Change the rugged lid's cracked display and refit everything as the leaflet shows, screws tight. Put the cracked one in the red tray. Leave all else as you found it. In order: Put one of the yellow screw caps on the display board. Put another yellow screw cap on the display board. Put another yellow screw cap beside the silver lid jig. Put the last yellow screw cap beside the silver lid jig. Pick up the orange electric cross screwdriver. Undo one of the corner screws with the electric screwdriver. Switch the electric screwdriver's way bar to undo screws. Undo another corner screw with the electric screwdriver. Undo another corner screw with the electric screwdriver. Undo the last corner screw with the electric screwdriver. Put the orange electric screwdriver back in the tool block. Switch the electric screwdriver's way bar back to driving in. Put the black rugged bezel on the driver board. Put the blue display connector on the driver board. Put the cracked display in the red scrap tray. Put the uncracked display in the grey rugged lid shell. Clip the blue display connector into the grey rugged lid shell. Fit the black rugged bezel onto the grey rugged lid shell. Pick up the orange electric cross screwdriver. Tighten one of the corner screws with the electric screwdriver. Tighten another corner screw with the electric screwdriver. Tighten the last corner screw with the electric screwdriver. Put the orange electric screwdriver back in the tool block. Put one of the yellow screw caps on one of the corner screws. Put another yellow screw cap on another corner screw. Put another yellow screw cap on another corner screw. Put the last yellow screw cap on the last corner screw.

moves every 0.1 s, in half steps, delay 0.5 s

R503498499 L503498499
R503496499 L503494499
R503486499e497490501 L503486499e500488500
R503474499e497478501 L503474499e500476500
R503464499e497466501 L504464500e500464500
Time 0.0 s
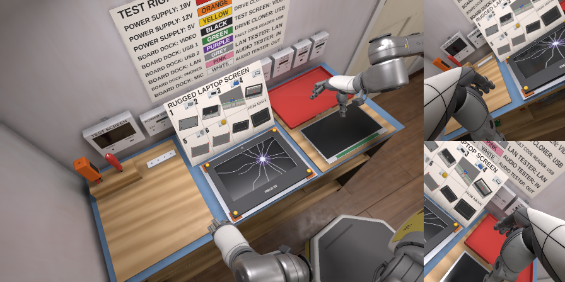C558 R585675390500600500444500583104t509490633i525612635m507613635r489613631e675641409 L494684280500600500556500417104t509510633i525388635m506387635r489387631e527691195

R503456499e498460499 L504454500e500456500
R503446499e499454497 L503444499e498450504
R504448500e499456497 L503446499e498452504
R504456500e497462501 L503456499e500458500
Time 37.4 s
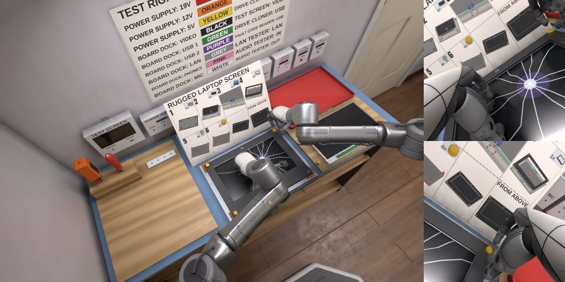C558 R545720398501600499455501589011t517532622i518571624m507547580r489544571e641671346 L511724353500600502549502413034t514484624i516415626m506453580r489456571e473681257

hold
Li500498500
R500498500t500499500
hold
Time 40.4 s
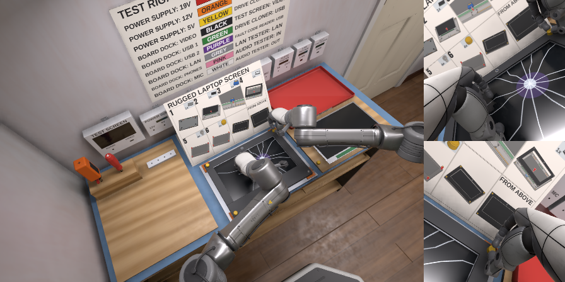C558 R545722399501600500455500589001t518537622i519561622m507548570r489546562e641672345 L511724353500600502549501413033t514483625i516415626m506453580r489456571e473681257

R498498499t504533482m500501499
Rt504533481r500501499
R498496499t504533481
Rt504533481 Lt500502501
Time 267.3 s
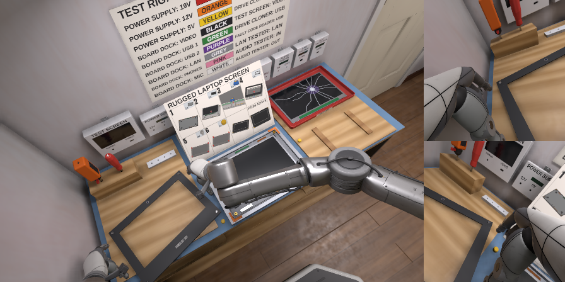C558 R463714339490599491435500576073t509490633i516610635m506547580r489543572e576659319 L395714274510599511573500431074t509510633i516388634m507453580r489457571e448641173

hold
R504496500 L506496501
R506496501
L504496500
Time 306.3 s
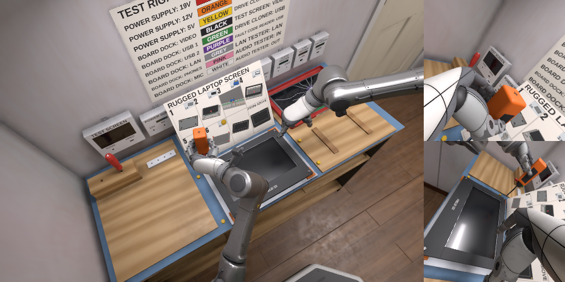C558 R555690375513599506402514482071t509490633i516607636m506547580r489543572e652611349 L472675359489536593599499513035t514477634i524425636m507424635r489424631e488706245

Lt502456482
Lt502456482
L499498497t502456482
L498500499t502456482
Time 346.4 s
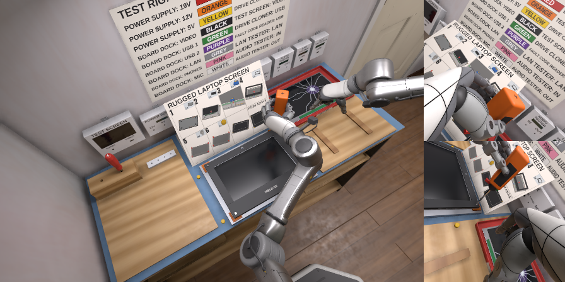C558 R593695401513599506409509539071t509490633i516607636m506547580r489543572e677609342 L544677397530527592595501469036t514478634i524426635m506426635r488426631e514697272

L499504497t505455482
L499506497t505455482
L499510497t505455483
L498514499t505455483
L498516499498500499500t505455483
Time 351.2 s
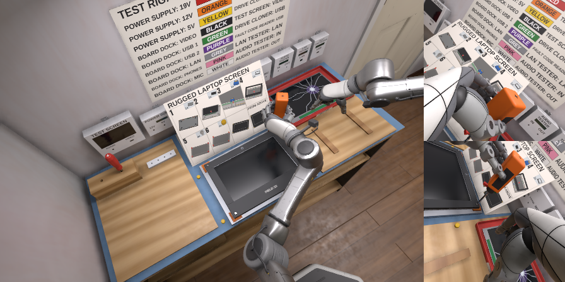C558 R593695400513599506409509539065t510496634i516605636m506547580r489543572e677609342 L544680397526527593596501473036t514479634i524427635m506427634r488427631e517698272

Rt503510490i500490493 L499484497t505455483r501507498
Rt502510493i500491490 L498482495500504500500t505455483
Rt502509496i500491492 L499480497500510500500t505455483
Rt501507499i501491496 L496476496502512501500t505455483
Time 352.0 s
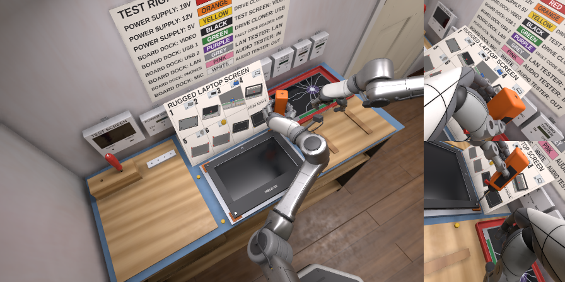C558 R592695400513599506409509539029t515521623i516584626m506547580r489543572e677609342 L544677397520527594598500479036t514478634i524426635m506426635r489426631e520697274

Rt500503500i500497500 L403484453503490499500t505455483e446512466
R496500496500504500500t500503500i501496499 L401486452501488498500t505455483e450510466
R491504491501510503500t501509498i502489496m500500497r500500497 L400488454500486500500t505455483e453508465
R482510487500516504500t500501500i500499500m500500501r500500499 L401488452500486500500t505455483e454504463
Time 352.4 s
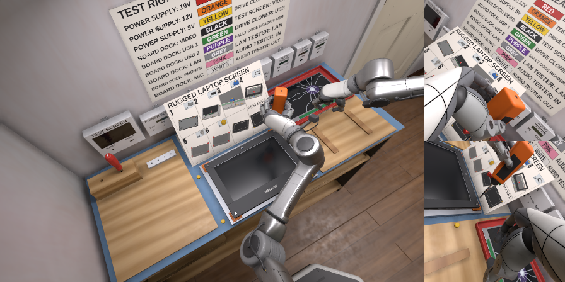C558 R593695401512599506409509539019t516526622i517574624m506547580r489543572e677609342 L538671394526526593596502473036t514478634i524426635m506426635r489426631e512696272

R472516479500526504500i499503501m500500501r500500501 L401488452500486500500t505455483e454504463
R463522475499532506500 L401488452500486500500t505455483e455502464
R461524471501534507500r500500501 L400490454502486501500t505455483e458502463
R460522473500536509500 L402486455502486501500t505455483e458498463
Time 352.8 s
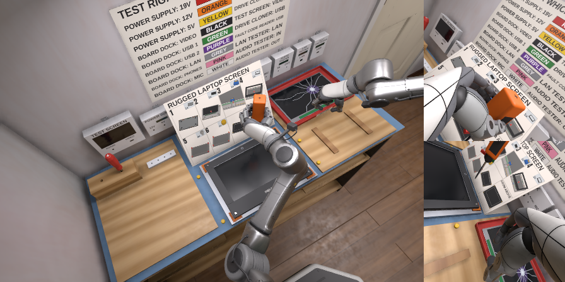C558 R591696400512599506410509542010t517531622i519568622m507547579r489543571e677609342 L517669385518526595598502481036t514478634i524426635m506426635r489426631e500699264

R460522473500536509500 L403488453500486500500t505455483e459496461
R460524473500536509500 L404486451500486500500t505455483e461494462
R461524471501536507500 L401486452500484500500t505455483e461494462
R461532471499536506500 L401488452500484500500t505455483e463492463
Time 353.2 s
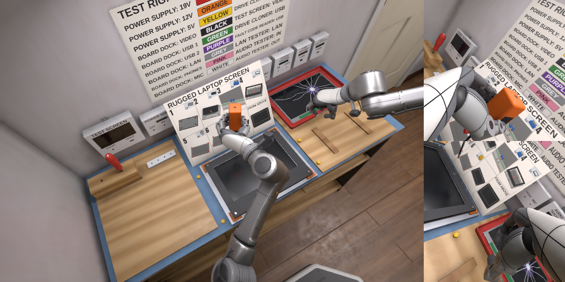C558 R586699396509600503419506558013t516530622i518571623m507547580r489543572e676612344 L498667376510526596599502489036t514478634i524426635m506426635r489426631e492700257

R463546475499532506500 L401488452500486500500t505455483e465492462
R473552482499524506500 L401488452502486501500t505455483m500513495e465490462
R488548489501512503500 L404486454502486501500t505455483e466488465
R498532495 L404486454500486500500t505455483e470486467
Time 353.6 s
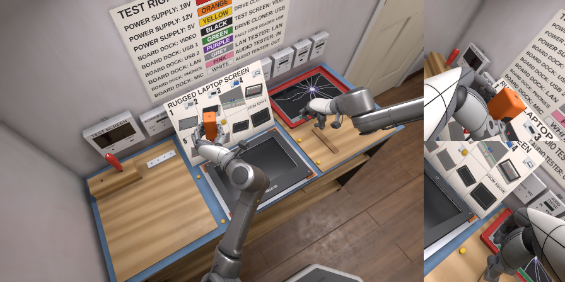C558 R576705390504600501439502580013t516530622i518571623m507547580r489543572e671622347 L474665366499526597600502501036t514478634i524426635m506426635r489426631e481699246

R502514496 L405486452500486500500t505455483e471484468
L404486451500486500500t505455483e471484468
L403486453500486500500t505455483e474484471
L403488453500486500500t505455483e475482474
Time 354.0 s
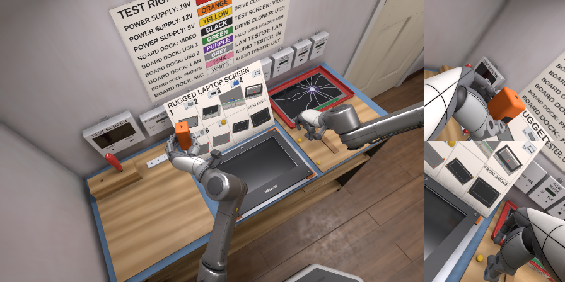C558 R570716387500600500455501589013t516530622i518571623m507547580r489543572e664631350 L453663356489526596599502511036t514478634i524426635m507426635r489426631e473697237

L404488454502486501500t506455483e477480475
L406486455502486501500t506455483r500507498e478480478
L404486454500484500500t506455483e480480481
L404486454500484500500t506455483e480478486
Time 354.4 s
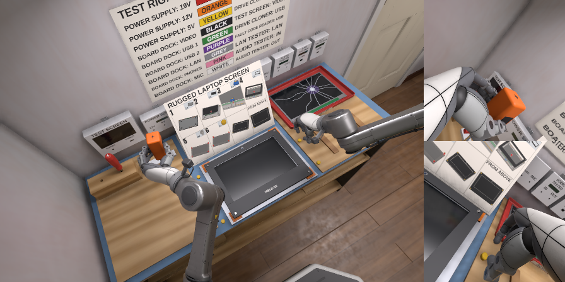C558 R570718387500600500454500589013t516530622i518571623m507547580r489543572e664633350 L432661347480526595598502520036t514478634i524426635m507426635r489426631e467694230

L404486456500486500500t506455483e481476488
L402490468500486500500t506455483e485474504
L400496490500486500500t506455483e491472527
L405502515502486501500t506455483m499513495e497468555
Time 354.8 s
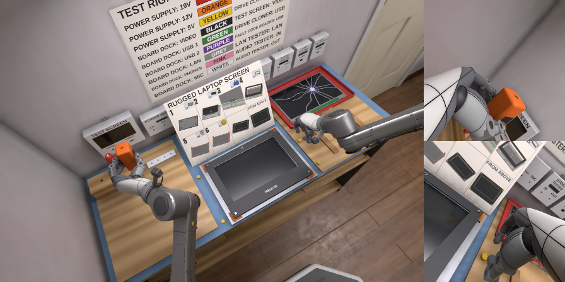C558 R570718387500600500454500589013t516530622i518571623m507547580r489543572e664633350 L410659338471526592595502530036t514478634i524426635m507426635r489426631e462690224

L416506538502486501500t506455483e506464577
L427512551500488500500t506455483e514460592
L437516553500490500500t506455483e519456595
L457522541t506455483
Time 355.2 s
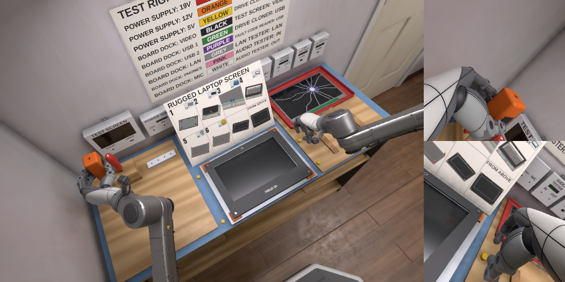C558 R570717387500600500454500589013t516530622i518571623m507547580r489543572e664633350 L388658332462526589592502539036t514478634i524426635m507426635r489426631e458684223

L484526519499496502500t506455483
L501522503t506455483
Lt506455483
Lt506455483
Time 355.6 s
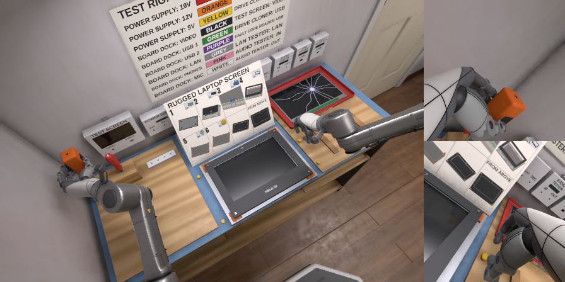C558 R570718387500600500454500589013t516530622i518571623m507547580r489543572e664633350 L370661341455526586589501546036t514478634i524426635m506426635r489426631e460676239

Lt506455483
Lt506455483
Lt506455483
Lt506455483
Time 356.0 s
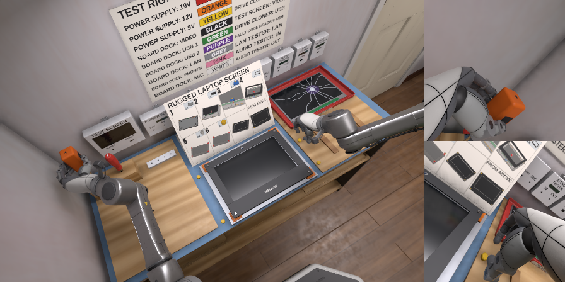C558 R570718387500600500454500589013t516530622i518571623m507547580r489543572e664633350 L367666343453526585588502548036t514478634i524426635m506426635r489426631e462675243

R504498500 L507494499t506455483
L509494500t506455483
R504500500 L507494499t505455483
Lt505455483
R503498499 Lt505455483
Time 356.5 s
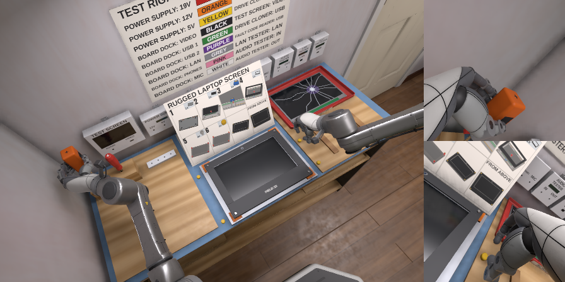C558 R570718387500600500454500589013t516530622i518571623m507547580r489543572e664633350 L367666344453526585588502548036t514478634i524426635m506426635r489426631e462675244

Lt505455483
L504500497502500501500t505455483
L504508497504500502500t505455483
L504514497t505455483
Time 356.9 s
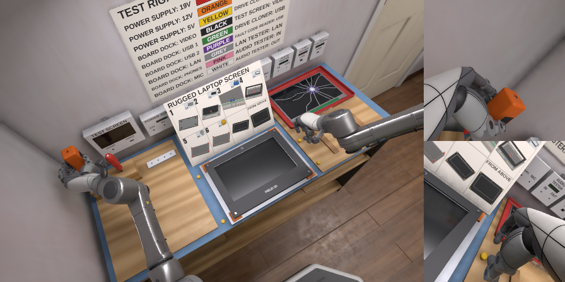C558 R570718387500600500454500589013t516530622i518571623m507547580r489543572e664633350 L368666344453526585588502548036t514478634i524426635m506426635r489426631e462675244

L502516496t505455483
L504512497t505455483
L504504496t505455483
Lt505455483
Lt505455483
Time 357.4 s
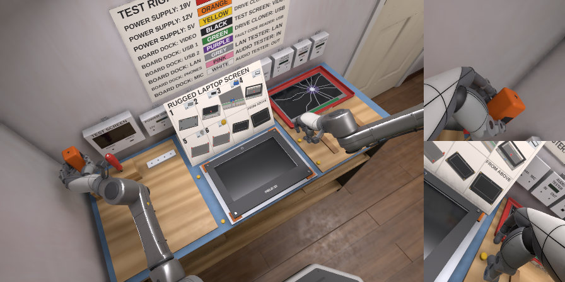C558 R570718387500600500454500589013t516530622i518571623m507547580r489543572e664633350 L368668344453524585588502548036t514478634i524426635m506426635r489426631e463677244

Lt505455484
L503504499t505455484
L503520499t505455483
L504540497t505455483
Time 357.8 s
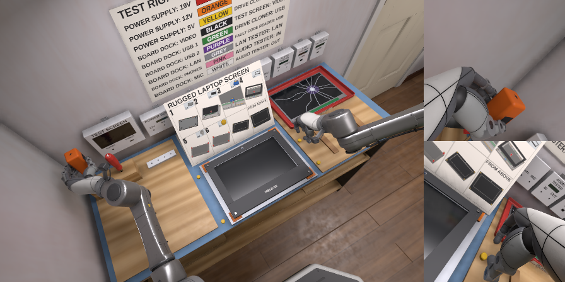C558 R570718387500600500454500589013t516530622i518571623m507547580r489543572e664633350 L368670344453524585588502548036t514478634i524426635m506426635r489426631e463678243

L502566496t505456483m500514495
L496582498t505455482m500512496r500506499
L496546503t505454482
L504514496t505455482e513506513
L508500493t505455482e511504514
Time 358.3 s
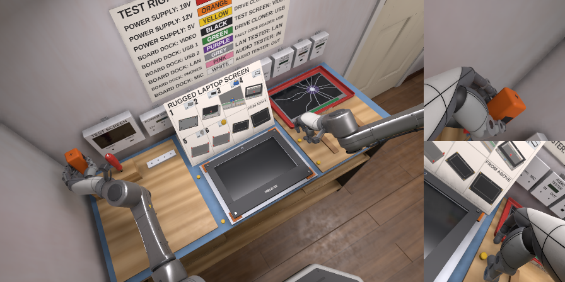C558 R571717387500600500454500589013t516530622i518571623m507547580r489543572e664633350 L368671344453523585588502548036t514478634i525426635m506426634r489426631e463678244

Lt505455482e505498512
Lt505455482
Lt505455482r500507498
Lt505455482
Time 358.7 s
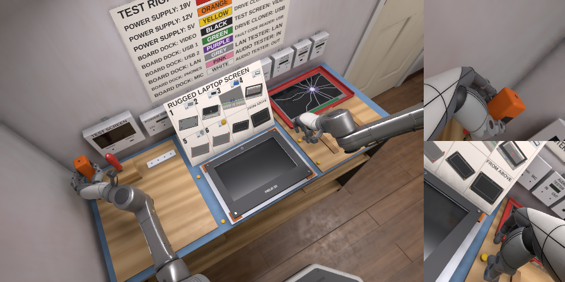C558 R570718387500600500454500589013t516530622i518571623m507547580r489543572e664633350 L368684344453525585588502548036t514478634i524426635m507426635r489426631e466682245

Lt503467490i499518494m499509497r500505499
Lt501490498i500505499m500503499r500501500
Lt500501500i500499500m500499500r500499500
hold
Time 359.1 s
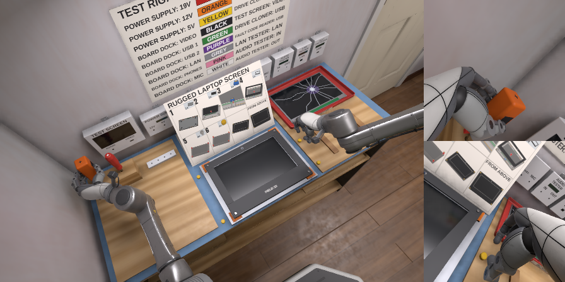C558 R570718387500600500454500589013t516530622i518571623m507547580r489543572e664633350 L368684344453524585588502548036t514478634i524426635m507426635r489426631e467682245

Li499499500m500499500r500499500
Lt500499500i500499500m500499500r500499500
Lt500502500i500497500m500497500r500496500
Lt499505499i500493500m500493500r500493500
Lt499505499i500491500m500490500r500491500
Lt499505500i500490500m500489500r500490500
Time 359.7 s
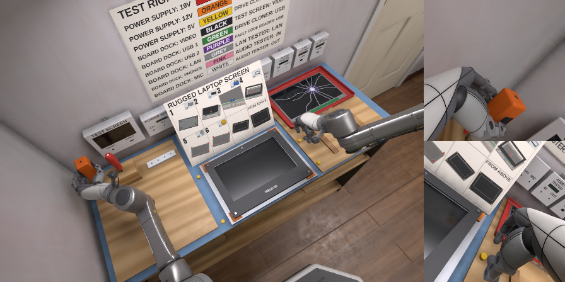C558 R570718387500600500454500589013t516530622i518571623m507547580r489543572e664633350 L368684344453524585588502548041t513481634i524424636m507424635r488424631e467682245

Lt499506500i500490500m500489500r500490500
Lt499506500i500492500m500492500r500491500
Lm500496500r500495500
hold
L504496496
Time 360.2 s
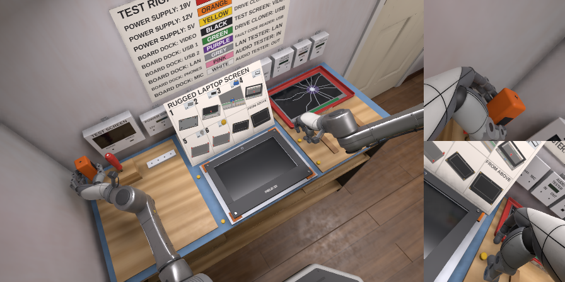C558 R570718387500600500454500589013t516530622i518571623m507547580r489543572e664633350 L368684344453524585588502548056t513486634i524414636m507413635r488414632e467682245

L508494488
L513490478
L521486463
L526484453
L527484451
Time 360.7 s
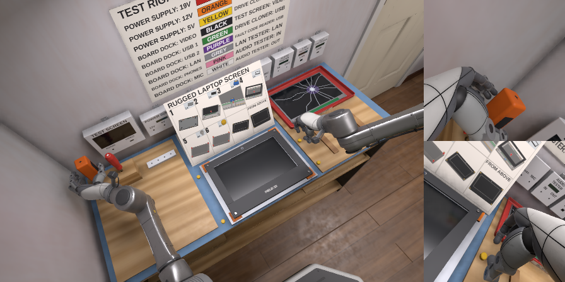C558 R570718387500600500454500589013t516530622i518571623m507547580r489543572e664633350 L368684344453524585588502548069t512492634i524406636m507406635r488406632e467683245

L527484455
L522486464e495514462
L515490474
L509494487
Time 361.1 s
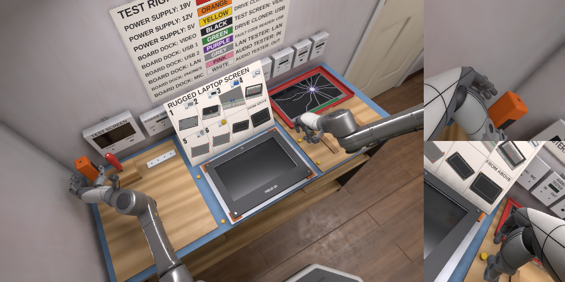C558 R570718387500600500454500589013t516530622i518571623m507547580r489543572e664633350 L371682338453525585588502548070t512492634i524406636m507406635r488406632e466688236

hold
hold
hold
hold
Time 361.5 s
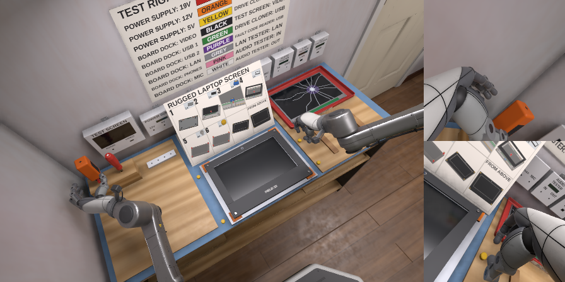C558 R570718387500600500454500589013t516530622i518571623m507547580r489543572e664633350 L376680330453524585588502548070t512492634i524406636m507406635r488406632e465692227

L502498496
L501498498
L501498498
hold
L501498498
hold
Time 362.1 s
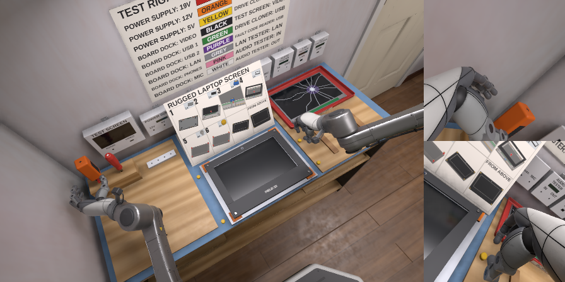C558 R570718387500600500454500589013t516530622i518571623m507547580r489543572e664633350 L376680329453524585588502548070t512492634i524406636m507406635r488406632e465692226

hold
Lt499502501i499497501m499507498r500502499
Lt499508501i497490501m499527488r499519494
Lt498514500i494485499m499540468r500544473
Lt498514499i493487498m501535455r501544454
Lt498510499i495492498m501518465r502526451
Lm501505480r501507469
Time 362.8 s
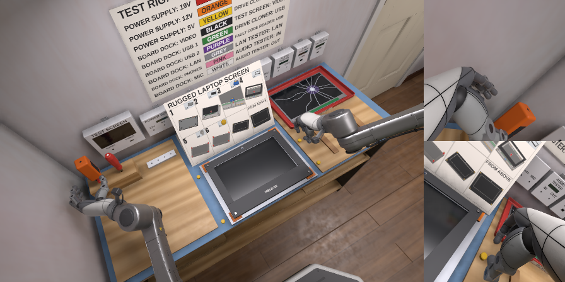C558 R570718387500600500454500589013t516530622i518571623m507547580r489543572e664633350 L376680329453524585588502548070t511493634i524405636m506408634r488407631e465692226

Lt500501500m500501491
Lr500500496
L505498498t500498501i500502501
L510498498496504503500t501495500i500505501
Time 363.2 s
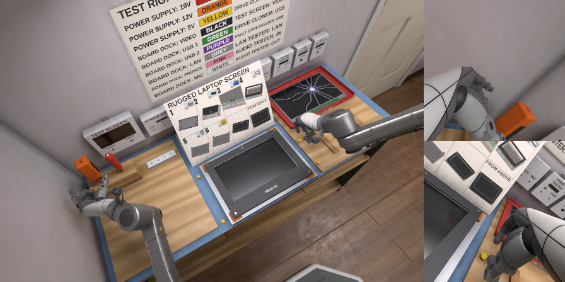C558 R570718387500600500454500589013t516530622i518571623m507547580r489543572e664633350 L376680329453524585588502548073t509509633i517388634m506452589r489456584e465692226

L518500500492510503500t501492500i500508501
L530504502484516505500t502491500i500510500
L540506505477520506500t502491500i500510500
L546506506474524507500t502490499i500510499
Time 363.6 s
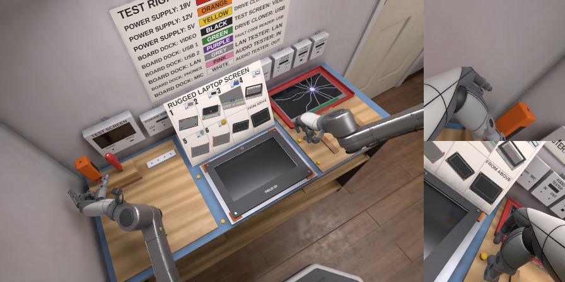C558 R570718387500600500454500589013t516530622i518571623m507547580r489543572e664633350 L376680329453524585588502548073t509509633i516388634m506453580r489457571e465692226

L546506506474526507500t502489495i500510495e479480462
L548508506473526509500t503490492i500510492e476474463
L548508506473526509500t503490490i500509490
L548508506472526506500t502491493i500509493
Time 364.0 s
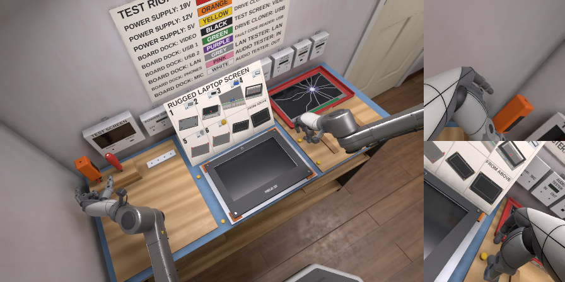C558 R570718387500600500454500589013t516530622i518571623m507547580r489543572e664633350 L382682330461532586592510538055t511498634i516401635m506453580r489457571e463693221

L548508506472528506500t502490497i501509497
L550508507474528507500i501510499
L547506508474526507500i501505500
L547506508474526507500t500497500i500505500e476454490
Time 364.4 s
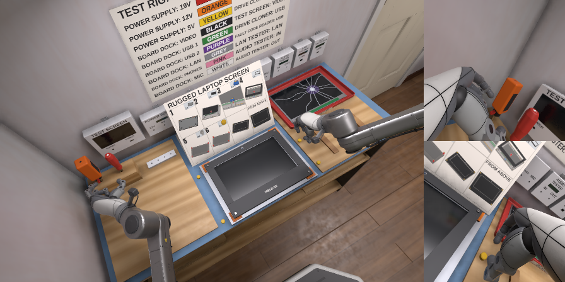C558 R570718387500600500454500589013t516530622i518571623m507547580r489543572e664633350 L392684331474547584596521518034t514484625i516415627m506453580r489457571e459688213

L549506509471526508500t500497500i500503500
L550508507471526508500t501496500
L550506507474526507500t500496499i500504499
L548508506474526507500t501491497i502510496m500500497r500499498
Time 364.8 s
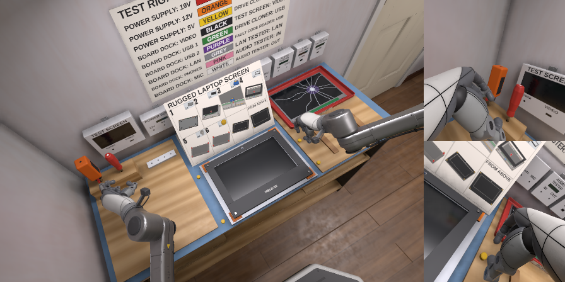C558 R570718387500600500454500589013t516530622i518571623m507547580r489543572e664633350 L403688333486562577596528495019t515475622i517426623m506453580r489457571e455682208

L549508509472526506500t500498499i500502499m500500501r500499500
L549508509472526506500t500502501i500497501r500500501
L549508509472526506500i499495502
L549508509473526509500e490458524
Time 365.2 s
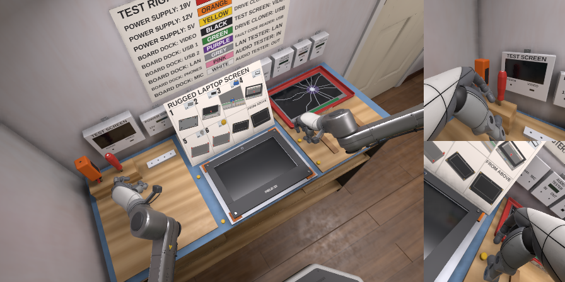C558 R570718387500600500454500589013t516530622i518571623m507547580r489543572e664633350 L412690334495574567592530474014t516471622i518428624m506453580r489457571e451674207

L551508510473526509500
L549508509474526507500
L551510510472526506500
L553510511472526506500
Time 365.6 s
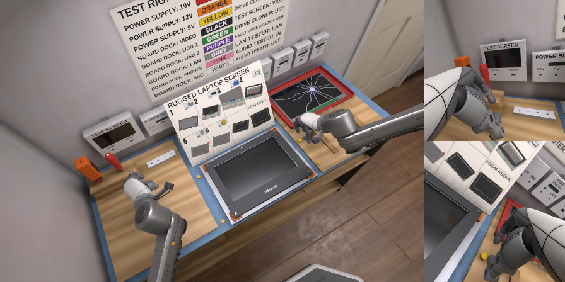C558 R570718387500600500454500589013t516530622i518571623m507547580r489543572e664633350 L423694336502587549582527450012t516469622i518430623m506453580r489457571e448664209

L555512512473524509500
L557518515473524509500
L562528520474526507500
L566542529475524505500e518498572
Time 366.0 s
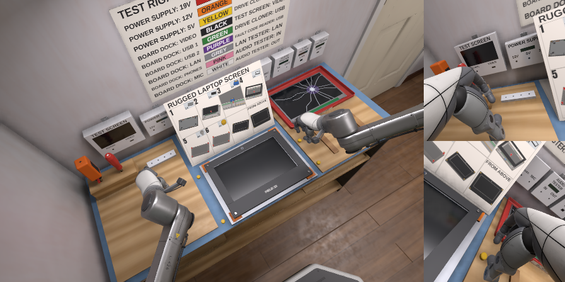C558 R570718387500600500454500589013t516530622i518571623m507547580r489543572e664633350 L432696337504594534571521433012t516470622i518429623m506453581r489457571e446658213

L569556537479520505500
L564564541487512504500
L554566540
L537552530497502501500
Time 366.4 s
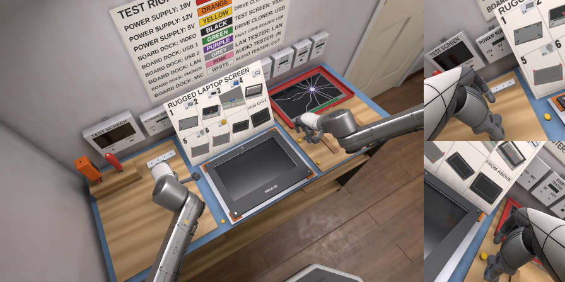C558 R570718387500600500454500589013t516530622i518571623m507547580r489543572e664633350 L445701340502599511554508416012t516470622i518429623m506453581r489457571e448654224

L522534518
L512516508502500501500
hold
hold
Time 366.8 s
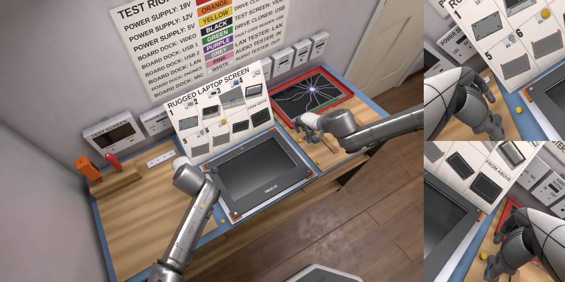C558 R570718387500600500454500589013t516530622i518571623m507547580r489543572e664633350 L458715349500600500546500411013t516470622i518429623m506453581r489457571e453659237

R501500498 L501498498
R501510498 L500508500
R501522498 L500520500
R501532498 L502532501
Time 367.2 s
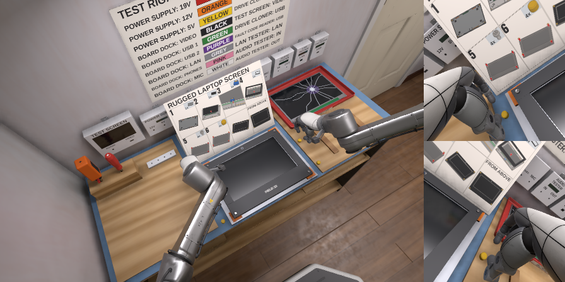C558 R570718387500600500454500589013t516530622i518571623m507547580r489543572e664633350 L461720351500600500545500411013t516470622i518429623m506453581r489457571e456663241

R501536498e487526503 L500536500
R501528498e487518503 L501530498
R501518498 L501518498e506508505
L501506498
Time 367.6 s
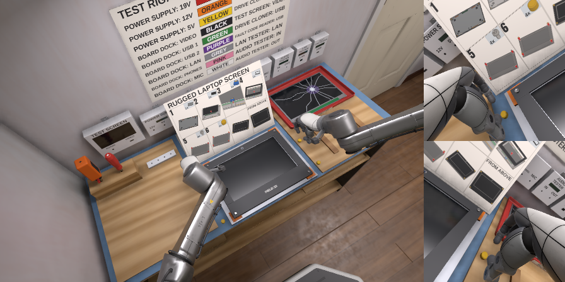C558 R570719387500600500454500589013t516530622i518571623m507547580r489543572e664634350 L461721352500600500545500411013t516470622i518429623m506453581r489457571e456663241

R502500496
hold
hold
Rt500501500i500499500 Lt500498500i500501500
